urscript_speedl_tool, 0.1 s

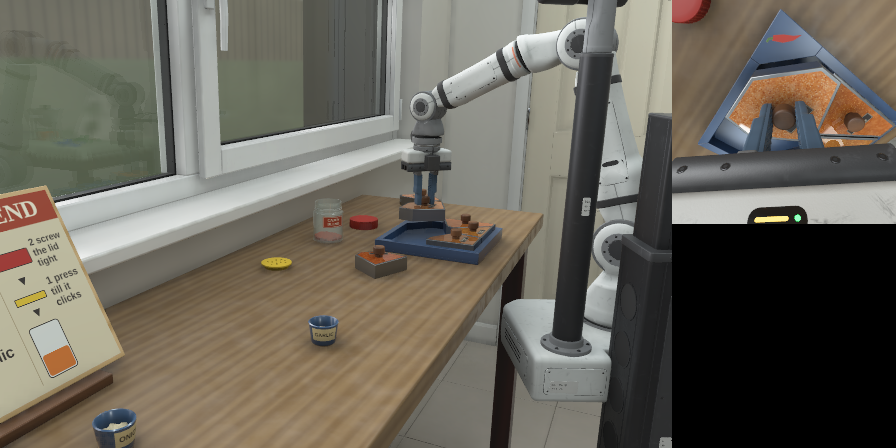R 217 321 1488, 0 100 0, 96 0 27, 23. Base. Camera 415, 0 25 97, 100 -1 0

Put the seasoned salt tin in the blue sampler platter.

speedl(in_tool([-0.003, 0.000, 0.006, 0.00, 0.00, 0.00]), a=5)
rq_move(228)
set_base([0.000, 0.000, 0.00])
